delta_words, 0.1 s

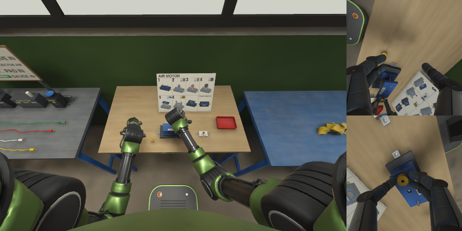R 33 820 427, 0 100 0, -38 0 -93, 25, tips 0 -24 145, 12 18 147, -12 18 147. L -211 775 382, 1 95 31, -43 -28 86, 75, tips 0 47 145, 12 -46 146, -12 -46 147. Base. Head 0 58. Camera 927, 0 85 53, 100 0 0

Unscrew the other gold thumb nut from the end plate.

R right 2 down 2 away 5 close 10t500510498i500495498m500495498 L right 0 open 1i500500500m500500500 B500500500
